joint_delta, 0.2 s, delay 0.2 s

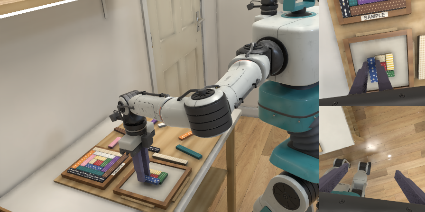R joints 115 54 -88 129 -65 98 -103, 316 -197 251, 0 0 -100, 0 -100 0, 128. L joints 90 115 -102 116 85 -78 26, 230 544 54, 0 0 -100, 42 -91 0, 21. Torso joints 354. Camera -473 916 669, 75 -50 -43, -59 -80 -11

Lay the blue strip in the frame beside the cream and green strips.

L494495484495494521502515
